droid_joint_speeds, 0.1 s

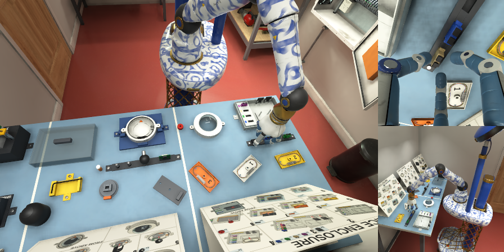R joints -46 47 -12 90 12 45 17, 470 317 890, -1 0 -100, 98 20 -1, 32, tips 0 -24 146, 21 12 146, -21 12 146. Torso joints 581. Base. Camera 846 -11 1542, -55 4 -84, -1 100 6

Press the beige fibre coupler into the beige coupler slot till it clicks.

[0.00, 0.03, 0.01, 0.00, 0.00, -0.03, 0.00, 0.83, 0.000, 0.020, 0.000, -0.020, -0.010, 0.000, 0.020, -0.010, 0.000, 0.000, 0.000, 0.000, 0.00]
